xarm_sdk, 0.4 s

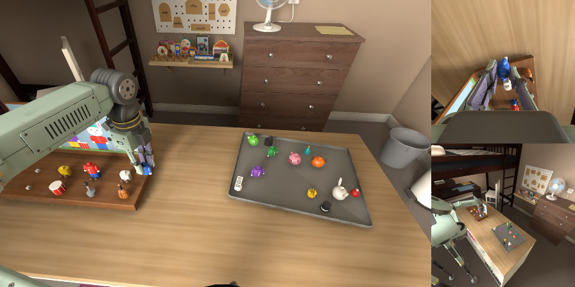R 625 251 905, 0 -1 -100, -96 29 0, 24. Base. Head 5 42. Camera 239 7 1352, 74 6 -67, 9 -100 0
arm.set_servo_cartesian([625.3, 250.9, 904.8, -179.7, -0.7, -106.7])
arm.set_gripper_position(170)
base.move(0.0, 0.0, 0.0)
head.move(4.9, 42.0)

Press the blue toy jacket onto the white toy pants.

arm.set_servo_cartesian([633.1, 324.1, 893.1, -180.1, -0.2, -91.8])
arm.set_gripper_position(101)
base.move(-0.1, -0.1, 0.0)
head.move(5.0, 42.0)
